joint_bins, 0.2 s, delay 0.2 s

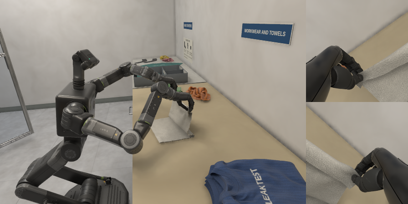R joints 81 28 -42 95 37 -81 33, 671 -142 979, 33 6 -94, 93 17 34, 0, tips 15 44 122, 16 61 126, 4 56 126, -13 50 122, -27 52 110. L joints 119 33 -93 100 52 -76 75, 641 107 994, 34 2 -94, -94 -5 -34, 0, tips 14 -40 124, 21 -55 126, 5 -54 126, -12 -47 121, -28 -49 109. Torso joints 163. Base. Camera 389 -1172 1458, 8 92 -37, 99 -11 -6

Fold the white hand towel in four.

127 125 127 119 121 143 126 0 128 128 128 128 128 128 128 128 128 128 128 128 128 128 128 127 125 124 118 119 139 127 0 128 128 128 128 128 128 128 128 128 128 128 128 128 128 128 128 128 128 128
